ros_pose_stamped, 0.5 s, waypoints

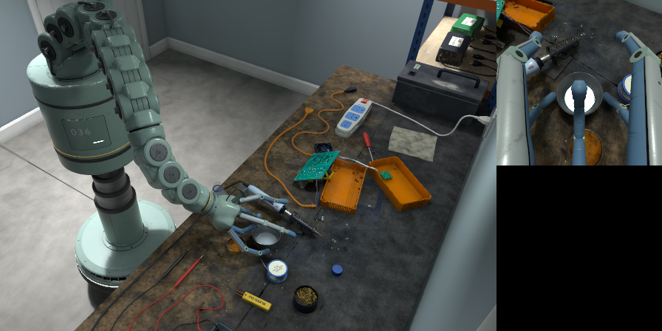R 537 485 40, 9 76 -64, 53 -58 -62, 114, tips 0 -100 191, 95 -31 192, 30 41 192, 23 -31 116, -47 -15 191. Camera 1261 266 969, -73 16 -67, 21 98 1
pose: {position: {x: 0.5372, y: 0.4853, z: 0.0400}, orientation: {x: -0.876, y: -0.232, z: -0.155, w: 0.394}}
gripper: {position: 0.1139}
thumb: {thumb_x: 0.0000, thumb_y: -0.1003, thumb_z: 0.1914}
index: {index_x: 0.0951, index_y: -0.0309, index_z: 0.1915}
middle: {middle_x: 0.0297, middle_y: 0.0408, middle_z: 0.1916}
ring: {ring_x: 0.0227, ring_y: -0.0312, ring_z: 0.1156}
little: {little_x: -0.0474, little_y: -0.0154, little_z: 0.1914}

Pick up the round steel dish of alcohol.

pose: {position: {x: 0.5372, y: 0.4853, z: 0.0401}, orientation: {x: -0.876, y: -0.232, z: -0.155, w: 0.394}}
gripper: {position: 0.0942}
thumb: {thumb_x: 0.0000, thumb_y: -0.1001, thumb_z: 0.1915}
index: {index_x: 0.0950, index_y: -0.0309, index_z: 0.1916}
middle: {middle_x: 0.0176, middle_y: 0.0242, middle_z: 0.1916}
ring: {ring_x: 0.0225, ring_y: -0.0313, ring_z: 0.1156}
little: {little_x: -0.0277, little_y: -0.0092, little_z: 0.1915}
